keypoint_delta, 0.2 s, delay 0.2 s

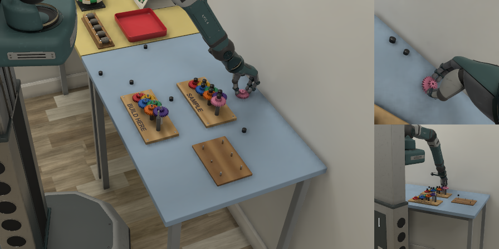R 261 1071 1381, 0 100 0, 92 0 40, 29, tips 15 25 124, 24 69 125, 6 69 125. Base. Camera 1096, 4 67 74, 100 -6 0

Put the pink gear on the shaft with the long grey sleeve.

R500502500504501502496501498t500504500i500496500m500495500 B500500500
